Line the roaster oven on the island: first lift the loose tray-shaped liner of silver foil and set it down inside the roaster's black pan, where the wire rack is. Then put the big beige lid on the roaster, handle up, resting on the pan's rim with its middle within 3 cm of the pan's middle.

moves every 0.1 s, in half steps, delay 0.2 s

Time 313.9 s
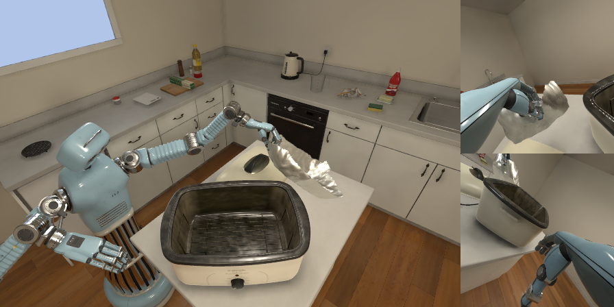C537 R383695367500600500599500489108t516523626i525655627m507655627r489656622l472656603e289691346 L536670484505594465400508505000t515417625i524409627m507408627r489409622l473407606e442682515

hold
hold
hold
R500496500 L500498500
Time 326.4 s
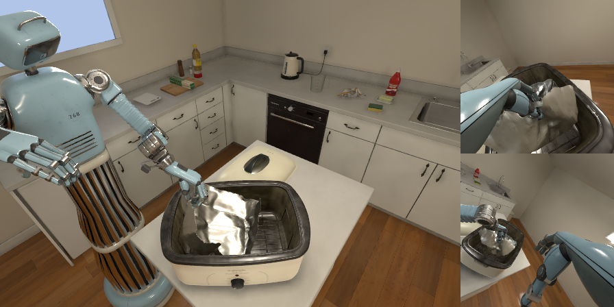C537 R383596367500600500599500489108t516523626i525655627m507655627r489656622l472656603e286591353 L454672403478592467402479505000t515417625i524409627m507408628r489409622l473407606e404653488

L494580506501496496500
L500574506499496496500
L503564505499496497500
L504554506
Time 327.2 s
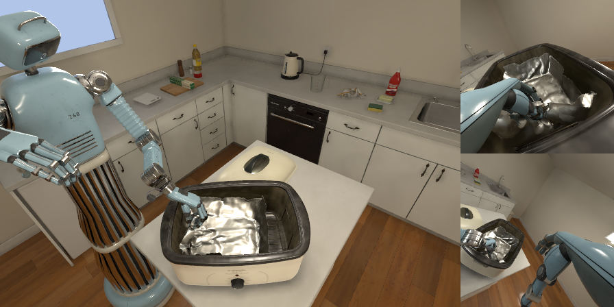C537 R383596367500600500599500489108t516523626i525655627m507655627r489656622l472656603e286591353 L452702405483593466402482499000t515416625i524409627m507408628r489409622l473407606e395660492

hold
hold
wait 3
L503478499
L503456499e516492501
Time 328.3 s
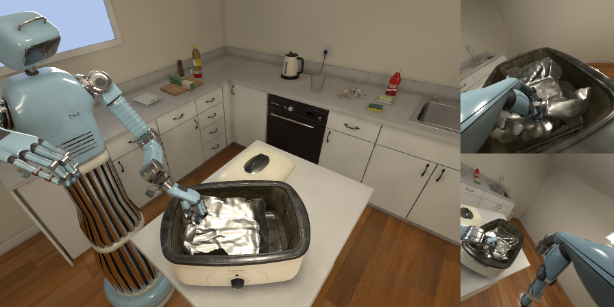C537 R383596367500600500599500489108t516523626i525655627m507655627r489656622l472656603e286591353 L453689404483593466402483500000t515416625i524409627m507408628r489409622l473407606e399657491

L534396494501508498500
L542398495499510496500
L550402496499512496500
L558406496500512494500e552446490
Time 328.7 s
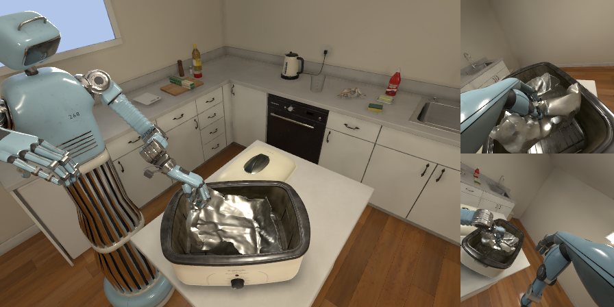C537 R383596367500600500599500489108t516523626i525655627m507655627r489656622l472656603e286591353 L460667403483593467401484506000t515416625i524409627m507408628r489409622l473407606e408650487

L563410496498510493500e549442491
L563412496498510493500
L565412496498512493500
L565412494498512493500
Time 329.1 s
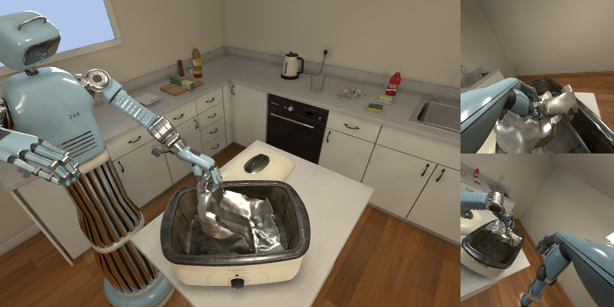C537 R383596367500600500599500489108t516523626i525655627m507655627r489656622l472656603e285591353 L474647402484593468402488515000t515416625i524409627m507408628r489409622l473407606e419637485

L569416496499510491500
L573420497497508491500
L575424498496506488500
L577428498496506486500
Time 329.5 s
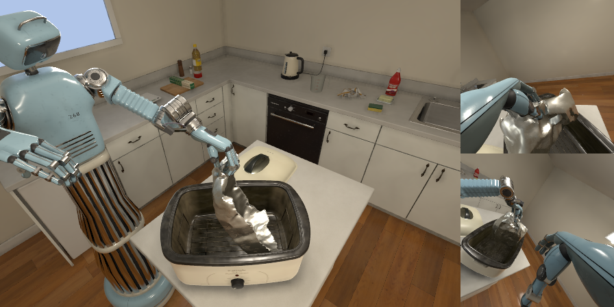C537 R383596367500600500599500489108t516523626i525655627m507655627r489656622l472656603e285591353 L489628401486594468403494523000t515416625i524409627m507408628r489409622l473407606e426623481

L573436497496504486500
L568444500496504488500
L559454501497502489500
L549462499497502491500
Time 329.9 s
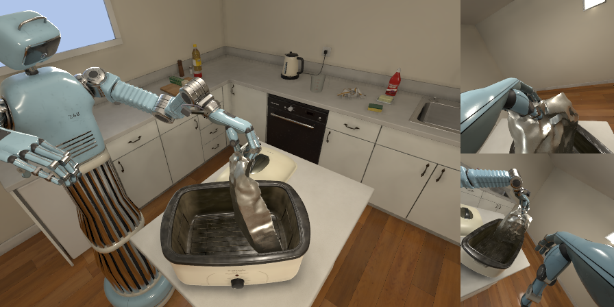C537 R383596367500600500599500489108t516523626i525655627m507655627r489656622l472656603e285591353 L505614400492594467404502528000t515416625i524409627m507408628r489409622l473407606e430610478

L536472499496502492500
L527480501498500493500
L515490501
L504496499
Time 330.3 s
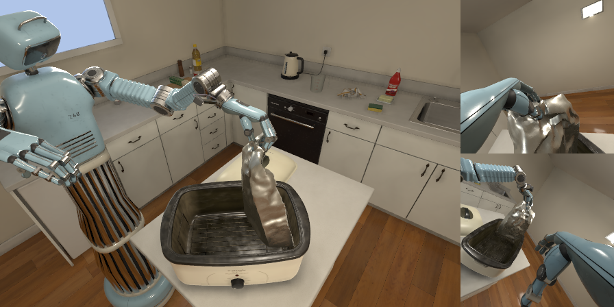C537 R383596367500600500599500489108t516523626i525655627m507655627r489656622l472656603e285591353 L514607400496594465405507529000t515416625i524409627m507408628r489409622l473407606e431601475

hold
hold
hold
hold
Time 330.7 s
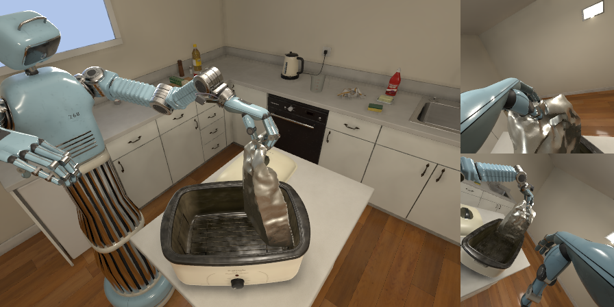C537 R383596367500600500599500489108t516523626i525655627m507655627r489656622l472656603e285591353 L515607400497594465405508529000t515416625i524409627m507408628r489409622l473407606e431601475

hold
hold
hold
hold
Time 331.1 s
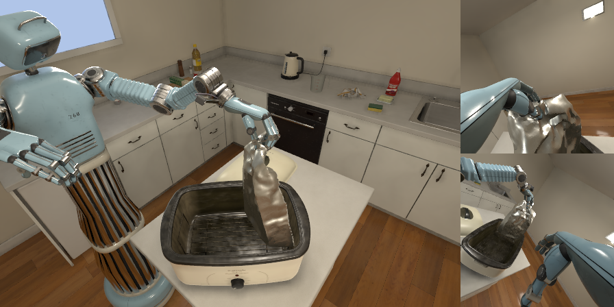C537 R383596367500600500599500489108t516523626i525655627m507655627r489656622l472656603e285591353 L515607400497594465405508529000t515416625i524409627m507408628r489409622l473407606e431601475

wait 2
L509506510499508497500
L521512520498514493500
L531520527496520492500
L534524530495522490500
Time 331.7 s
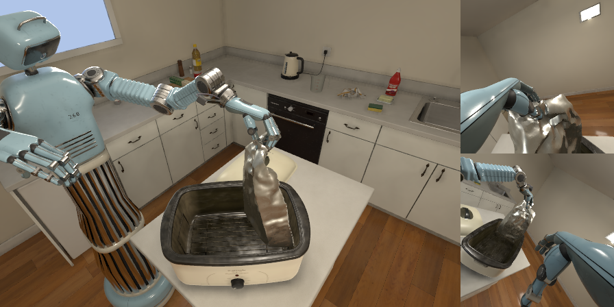C537 R383596366500600500599500489108t516523626i525655627m507655627r489656622l472656603e285591353 L517608402498594465407511534000t515416625i524409627m507408628r489409622l473407606e432602477

L532532530495520490500
L525538525496516492500
L519540519496512494500
L515538513497508495500
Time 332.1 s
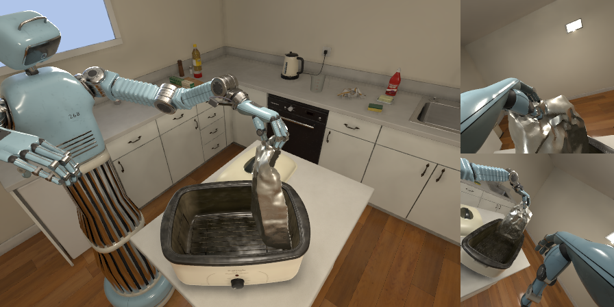C537 R384596367500600500599500489108t516523626i525655627m507655627r489656622l472656603e286591353 L524615408498593463414517548000t515416625i524409627m507408628r489409622l473407606e433604481

L508534509499506497500
L503526505498504499500
L487520502499500502500
L467520497503496505500
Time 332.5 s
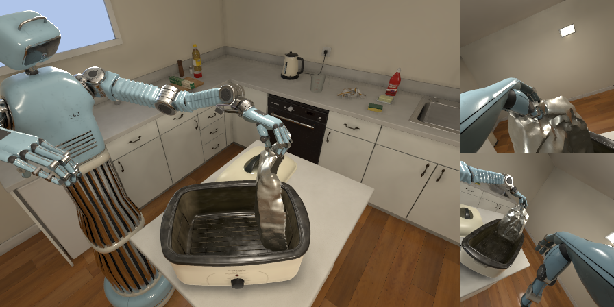C537 R383596367500600500599500489108t516523626i525655627m507655627r489656622l472656603e285591353 L526623410498592461417520552000t515416625i524409627m507408628r489409622l473407606e433606483

L446526497506494508500
L434530495505492510500
L426534494506492513500
L422536493508492513500
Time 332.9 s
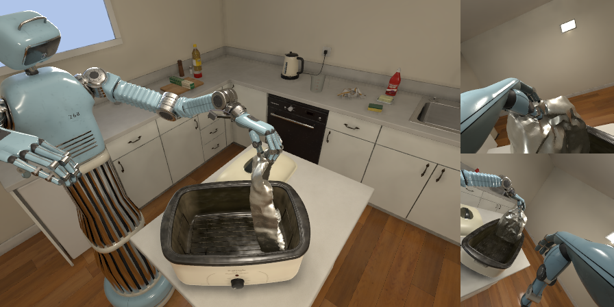C537 R383596367500600500599500489108t516523626i525655627m507655627r489656622l472656603e285591353 L516628409495593463413514548000t515416625i524409627m507408628r489409622l473407606e430618488

L422540493508490513500
L422542495506490515500
L422542495506488515500e480538510
L424542494506486515500
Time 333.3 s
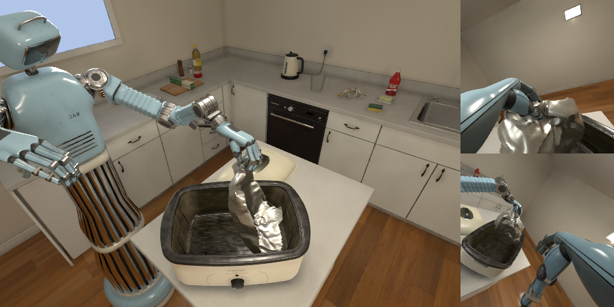C537 R383596367500600500599500489108t516523626i525655627m507655627r489656622l472656603e286591353 L499637408489594467409504541000t515416625i524409627m507408628r489409622l473407606e426629491

L424544494506486515500
L424548494506486515500
L427552492506486515500
L430554494504486512500
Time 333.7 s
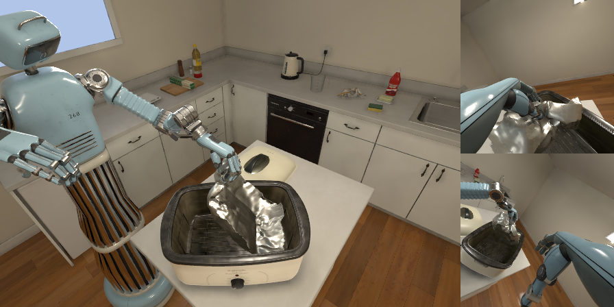C537 R383596367500600500599500489108t516523626i525655627m507655627r489656622l472656603e286591353 L482647407484594469405494531000t515416625i524408627m507408628r489409622l473407606e420638492

L434558495504486512500
L436562495503486509500
L441564495501486509500
L444568496501486509500
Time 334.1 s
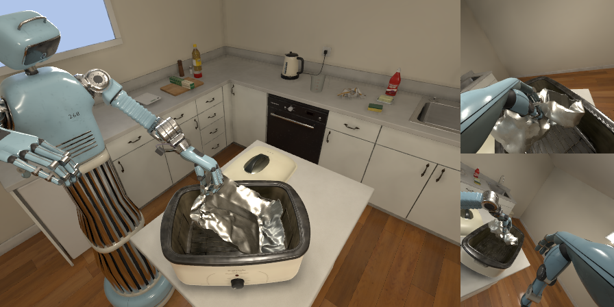C537 R383596367500600500599500489108t516523626i525655627m507655627r489656622l472656603e286591353 L467659406480593469403486520000t515416625i524408627m507408628r489409622l473407606e412647490

L450572498504484508500
L456576498502484507500
L465580499501488504500e465528505
L473582499500492500500
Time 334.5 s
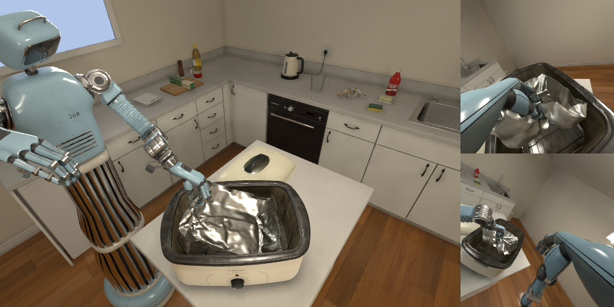C537 R383596367500600500599500489108t516523626i525655627m507655627r489656622l472656603e285591353 L456675405479592467402480508000t515416625i524408627m507409628r489409622l473407606e402655489

L483580501501492498500
L489574501501492498500
L493562502501494498500
L495552503499496497500
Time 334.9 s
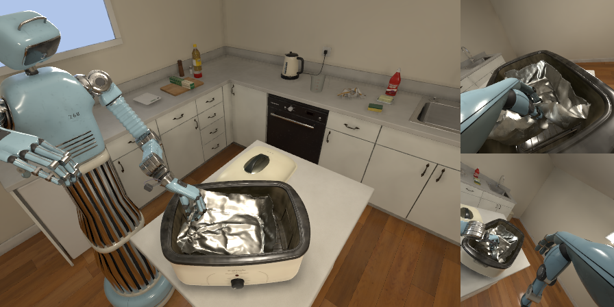C537 R383596367500600500599500489108t516523626i525655627m507655627r489656622l472656603e286591353 L452691405481592467402480502000t515416625i524408627m507409628r489409622l473407606e397659490

L497540501499496497500
L499528502
L499514502
hold
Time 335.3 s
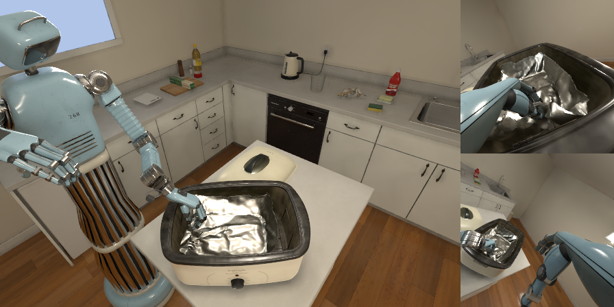C537 R383596367500600500599500489108t516523626i525655627m507655627r489656622l472656603e286591353 L451702405483592466402482499000t515416625i524408627m507409628r489409622l473407606e392661491

L500500500500498500500
hold
hold
hold
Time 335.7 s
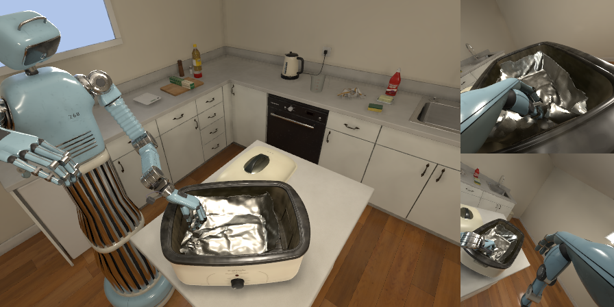C537 R383596367500600500599500489108t516523626i525655627m507655627r489656622l472656603e285591353 L451703405484593466402482498000t515416625i524408627m507409628r489409622l473407606e392662490

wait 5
Lt502488495i499507497m500503498r500496500l499496501
Lt502501500i501494500m500493499r500489501l499489501
Lt501512501i501484500m500489499r500482500l499484501
Lt501515502i500483500m499486500l499485500
Lt500514501i500488500m499487500r500491499l501491499
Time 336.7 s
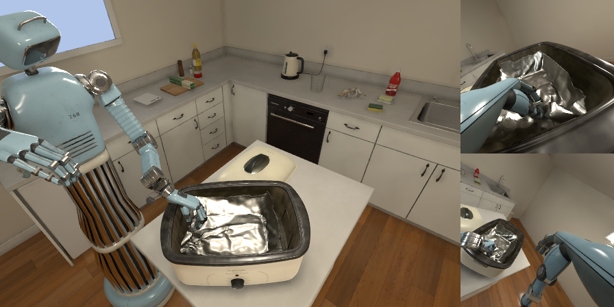C537 R383596367500600500599500489108t516523626i525655627m507655627r489656622l472656603e285591353 L451703405484593466402482498000t517418625i525401627m507402627r489398623l472397607e392662490

Lt500506501i500496500m500493500r500497500l501496499
Lt500502500
L500498500t500501500i500501500
L500486500
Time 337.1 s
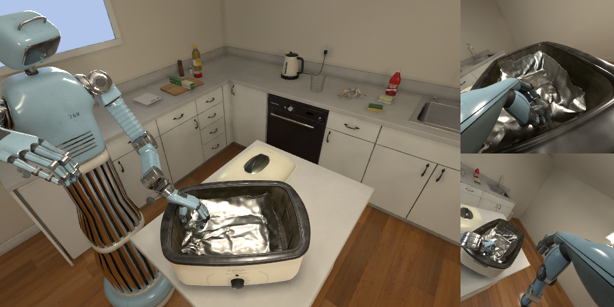C537 R383596367500600500599500489108t516523626i525655627m507655627r489656622l472656603e285591353 L451703405484593466402482498024t516431626i525390627m506390627r489390622l472388606e392662490

L502468501t500499498e512494502
L504448501t500498498e519490500
L506432500
L508414501
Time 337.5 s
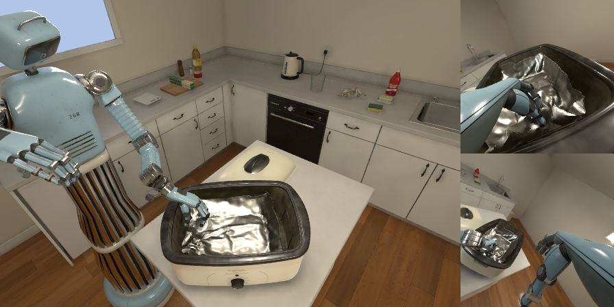C537 R383596367500600500599500489108t516523626i525655627m507655627r489656622l472656603e285591353 L451698405484592466402482498025t516432627i525391627m507391627r489390623l472388606e393661490

L508400501
L511394504
L516396510e542468482
L527406528503504499500
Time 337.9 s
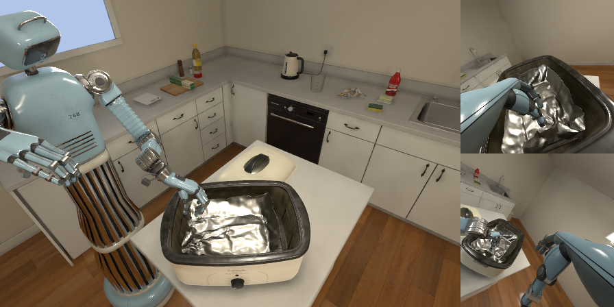C537 R383596367500600500599500489108t516523626i525655627m507655627r489656622l472656603e285591353 L453675405484592465402482498024t516431626i525391627m507391627r489390623l472388606e399656487

L538422549503508497500
L549448569506514494500
L554470584510518491500
L557486589508520488500
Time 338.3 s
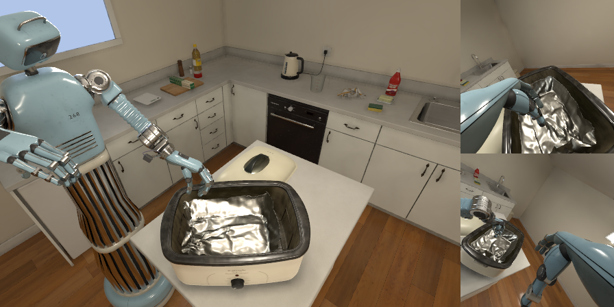C537 R383596366500600500599500489108t516523626i525655627m507655627r489656622l472656603e285591353 L461659415485594469401485504024t516431626i525391627m507391627r489390623l472388606e408651492

L557494589508520490500
L558498591508518490500e512484590
L556496591508516490500e508480589
L556496591508516490500e502478583
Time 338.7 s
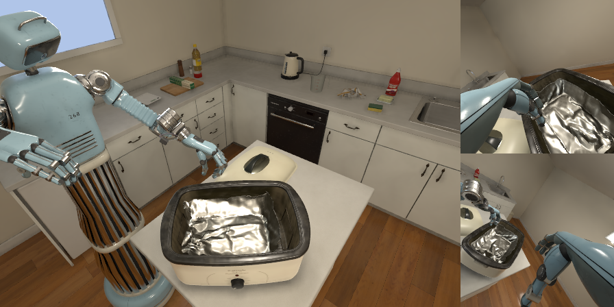C537 R383596367500600500599500489108t516523626i525655627m507655627r489656622l472656603e286591353 L473657433488596476402491516024t516431626i525391627m507391627r489390623l472388606e411649506

L556496591508516490500
L556496591508516490500
L556496591508516490500
L556498591508516490500
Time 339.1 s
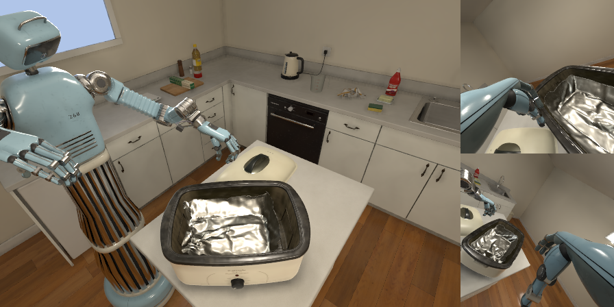C537 R383596367500600500599500489108t516523626i525655627m507655627r489656622l472656603e285591353 L487656456493599485405498531024t516431626i525391627m507391627r489390623l472388606e412643529

L556498591508516490500
L556498591508516490500
L556496591508516490500
L556496591508516490500
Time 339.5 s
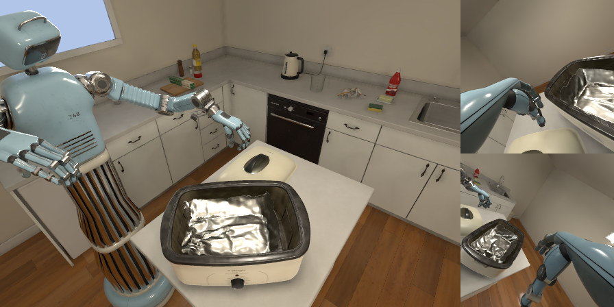C537 R383596367500600500599500489108t516523626i525655627m507655627r489656622l472656603e285591353 L500656476498600491410503543024t516431626i525391627m507391627r489390623l472388606e411636541

L554498590508516490500
L555498588508516490500
L554496585508516490500
L548496577508514490500
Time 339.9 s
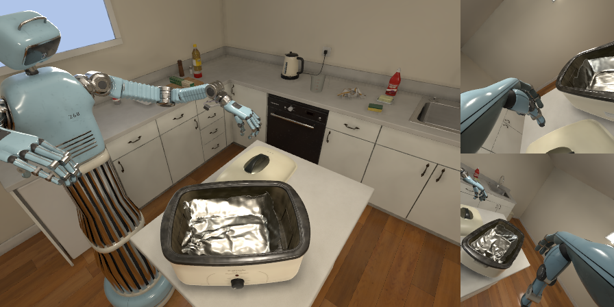C537 R383596367500600500599500489108t516523626i525655627m507655627r489656622l472656603e285591353 L513655496504600496417506555024t516431626i525391627m507391627r489390623l472388606e413628546

L542498569507512492500
L535498558507510492500
L529498546506508494500
L516500527505504497500
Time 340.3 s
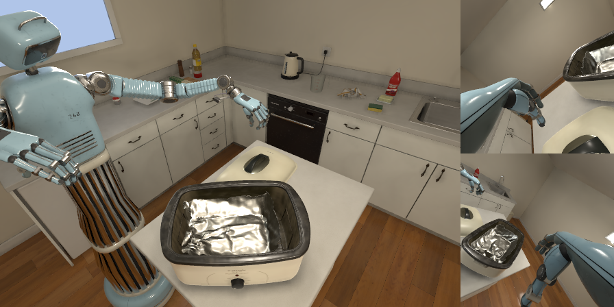C537 R383596367500600500599500489108t516523626i525655627m507655627r489656622l472656603e285591353 L522655511510600499423508563024t516431626i525391627m507391627r489390623l472388606e417624544

hold
L499500502
hold
hold
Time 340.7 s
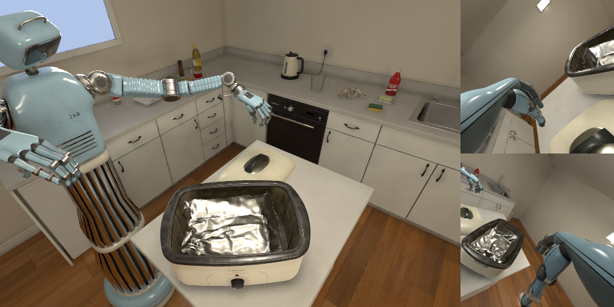C537 R383596367500600500599500489108t516523626i525655627m507655627r489656622l472656603e285591353 L525655515512599501425508565024t516431626i525391627m507391627r489390623l472388606e420620541

R500506500e502508501 L500506500e501510498
R500518500e502520501 L498518499e499524496
R500530500e500532500 L498530499e499536496
R500540500e498540499 L500540500e501542496
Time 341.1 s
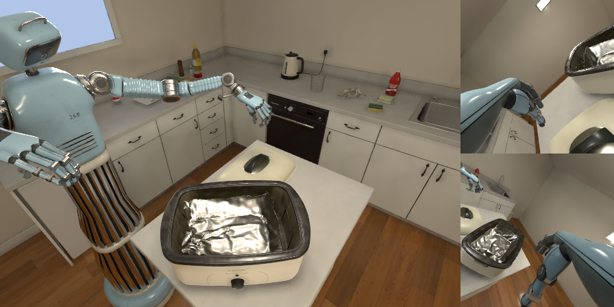C537 R383598367500600500599500489108t516523626i525655627m507655627r489656622l472656603e286593353 L525657516512599501425508565024t516431626i525391627m507391627r489390623l472388606e420623541

R498552499e497546501 L500552500e500550494
R498550499e498546499 L500548500e500548494
R500542500e500542500 L498540499e501544498
R500538500e501540498 L498538499e501542498
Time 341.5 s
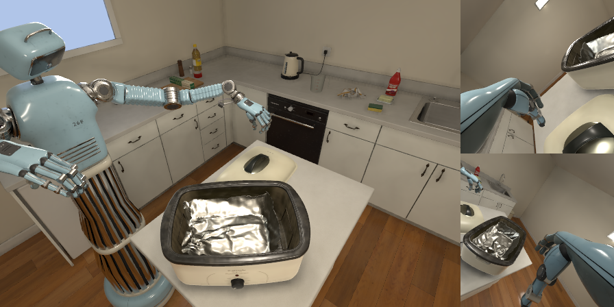C537 R384608367500600500599500489108t516523626i525655627m507655627r489656622l472656603e285603353 L525667516512599501425508565024t516431626i525391627m507391627r489390623l472388606e420633540

R498540499e500538500 L500540500e501542498
R498540499e500540500 L500540500e501542498
R500538500e501540498 L500538500e501540498
R500538500e503538499 L498536499e501540498
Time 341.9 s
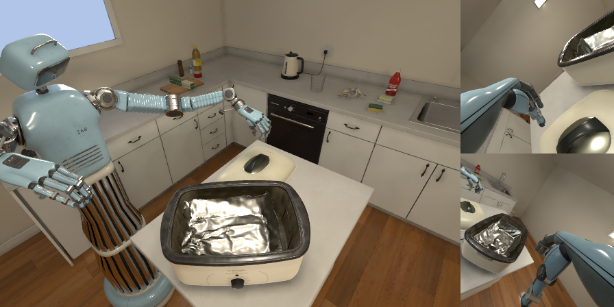C537 R384617367500600500599500489108t516523626i525655627m507655627r489656622l472656603e285612353 L525676516512599501425508565024t516431626i525391627m507391627r489390623l472388606e420642539

R497536501e501536498 L498536499e500538500
R497534501e501534498 L500534500e500538500
R498536499e501538498 L500536500e503540499
R500538500e503540499 L500538500e501542498
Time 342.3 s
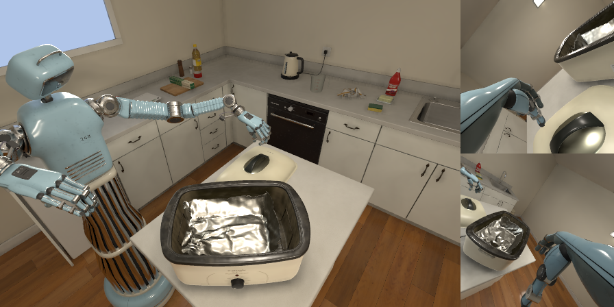C537 R383625367500600500599500489108t516523626i525655627m507655627r489656622l472656603e285620353 L525684515512599501425508565024t516431626i525391627m507391627r489390623l472388606e420651539

R500532500e505536497 L500532500e500540500
R500518500e505524497 L498518499e502530501
L497504501e500514500
hold
